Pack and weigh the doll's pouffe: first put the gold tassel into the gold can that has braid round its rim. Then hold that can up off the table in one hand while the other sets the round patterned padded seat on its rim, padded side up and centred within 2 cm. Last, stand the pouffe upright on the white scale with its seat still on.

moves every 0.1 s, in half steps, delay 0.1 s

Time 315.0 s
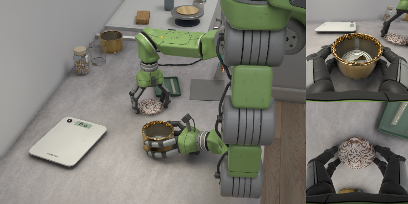C533 R493733608500600500595500532087t518446647i518549647m482552647r482447646e557649569 L500729554415526546548501588095t518556647i518445646m482444647r482556647e546682454

Lt500490501i500519500m500520500
Rt500505500r500515500 Lm500519500
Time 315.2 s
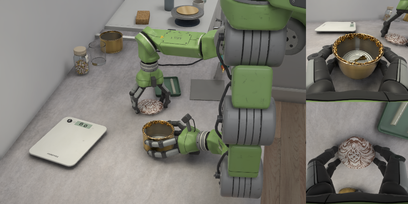C533 R493733608500600500595500532086t519446647i518549647m482551646r482447646e557649569 L500729554415526546548500588093t518557647i518448646m482447647r482557647e546682454

Rm500487500
Rt500505500
L500500498
hold
R502498500 L500496498
R502492500 L500482500
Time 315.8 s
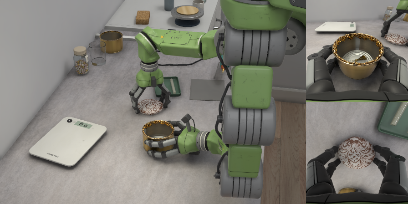C533 R493733608500600500595500532086t519447647i518549647m482551646r482447646e557649569 L499729554415526546548500588092t518557647i518448647m482447647r482557647e546682454

R500478498 L498464502
R500452498500498500500 L490448508500498500500
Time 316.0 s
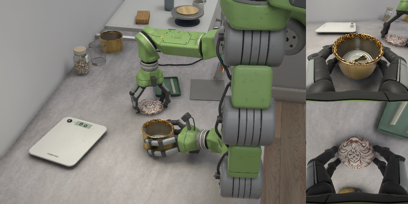C533 R493732608500600500595500532086t519447647i518548647m482551646r482447646e557649569 L499727554415526546548501588092t518557647i518448647m482447647r482557647e546682454

R502428498500492500500 L478442515502496500500
R502406498500480500500 L457446529502496502500
